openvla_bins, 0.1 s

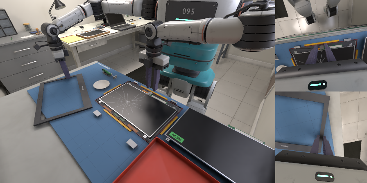R -419 -94 826, 2 79 61, -43 -55 72, 15. L 70 -25 673, 2 79 61, 72 41 -56, 30. Base. Camera 443, -2 -79 -61

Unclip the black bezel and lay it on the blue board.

127 128 128 129 128 128 63 128 128 128 128 128 128 60 128 128 128
